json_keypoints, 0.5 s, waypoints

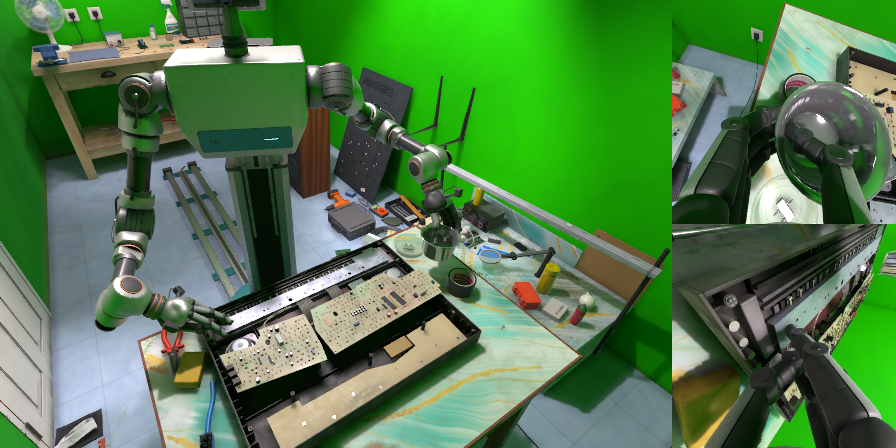R 513 -104 66, 3 77 -63, -20 62 76, 0, tips 0 25 136, 23 10 156, 0 33 156, -23 9 155. L 290 596 125, 63 28 -73, 52 -84 13, 0, tips 0 8 143, 23 -4 146, 0 -6 146, -23 -5 146. Base. Camera 1162 116 882, -78 11 -61, 13 99 0
{"right": {"points": [509.1, -197.3, 142.0, 514.7, -110.5, 58.6, 510.6, -98.1, 73.7], "thumb": [0.0, 24.6, 136.0], "index": [23.0, 10.0, 155.8], "middle": [0.0, 33.0, 156.2], "ring": [-23.0, 9.1, 155.2]}, "left": {"points": [215.3, 563.5, 212.7, 295.6, 588.1, 126.5, 285.1, 604.9, 123.8], "thumb": [0.0, 7.8, 143.5], "index": [23.0, -3.6, 145.8], "middle": [0.0, -6.5, 145.9], "ring": [-23.0, -4.5, 146.0]}, "base": [0.0, 0.0, 0.000]}

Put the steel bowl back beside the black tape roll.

{"right": {"points": [509.4, -197.2, 141.8, 515.1, -110.5, 58.4, 511.0, -98.0, 73.5], "thumb": [0.0, 30.6, 131.6], "index": [23.0, 10.7, 155.5], "middle": [0.0, 21.2, 155.0], "ring": [-23.0, 9.0, 155.2]}, "left": {"points": [209.9, 562.4, 154.9, 291.9, 587.7, 70.4, 282.2, 605.2, 68.6], "thumb": [0.0, -16.8, 128.9], "index": [23.0, 8.0, 139.8], "middle": [0.0, 12.8, 135.6], "ring": [-23.0, 9.5, 138.9]}, "base": [-0.6, -0.3, 0.000]}
